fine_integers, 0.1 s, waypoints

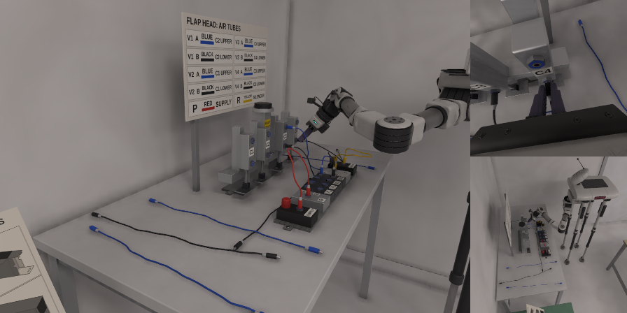R 749 40 991, 63 0 -77, 0 -100 0, 10. Base. Camera 297 1303 1300, 50 -82 -28, -85 -52 1
74859,3955,99052,29589,29,10542,1014,0,0,0

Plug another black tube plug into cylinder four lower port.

75877,4001,99044,29528,28,10716,0,8,29,0
